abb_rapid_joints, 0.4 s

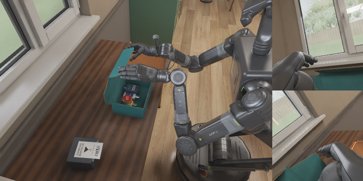R joints 46 14 -29 108 -16 -74 117, 668 -135 919, 82 46 -34, 49 -87 0, 96, tips 15 -12 123, 21 106 124, 4 106 126, -13 107 122, -28 101 104. L joints 49 15 -31 126 -18 -80 61, 589 119 997, 79 -20 -58, -61 -40 -69, 96, tips 15 12 123, 21 -105 125, 4 -107 125, -13 -107 121, -28 -104 102. Torso joints 172. Base. Camera 387 760 1590, 18 -66 -73, -97 -25 -2
T_ROB_R: MoveAbsJ [46.4,13.9,-29.1,107.6,-16.0,-73.6,117.1], vmax, fine, tool0;
T_ROB_R: g_MoveTo 96.0;
T_ROB_R: Set_thumb [15.5,-12.5,122.9];
T_ROB_R: Set_index [21.3,105.6,124.3];
T_ROB_R: Set_middle [4.1,106.1,125.7];
T_ROB_R: Set_ring [-12.6,107.0,121.9];
T_ROB_R: Set_little [-27.6,101.0,104.1];
T_ROB_L: MoveAbsJ [48.5,14.9,-30.8,126.3,-18.2,-80.4,61.1], vmax, fine, tool0;
T_ROB_L: g_MoveTo 96.0;
T_ROB_L: Set_thumb [15.1,12.3,123.0];
T_ROB_L: Set_index [20.9,-104.8,124.5];
T_ROB_L: Set_middle [4.1,-106.5,125.1];
T_ROB_L: Set_ring [-12.7,-106.6,121.4];
T_ROB_L: Set_little [-28.1,-104.4,102.2];
Set_torso [171.5];
Set_base [0.0,0.0,0.0];

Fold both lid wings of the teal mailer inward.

T_ROB_R: Set_thumb [15.4,-12.3,123.5];
T_ROB_R: Set_index [21.4,105.6,124.4];
T_ROB_R: Set_middle [4.1,106.3,125.6];
T_ROB_R: Set_ring [-12.5,107.0,122.0];
T_ROB_R: Set_little [-28.4,104.3,101.9];
T_ROB_L: MoveAbsJ [45.6,13.4,-21.7,124.7,-14.3,-79.6,72.0], vmax, fine, tool0;
T_ROB_L: Set_thumb [15.0,11.9,123.1];
T_ROB_L: Set_index [20.9,-106.4,124.3];
T_ROB_L: Set_middle [4.0,-106.2,125.3];
T_ROB_L: Set_ring [-12.6,-106.2,122.0];
Set_base [0.0,0.1,0.0];
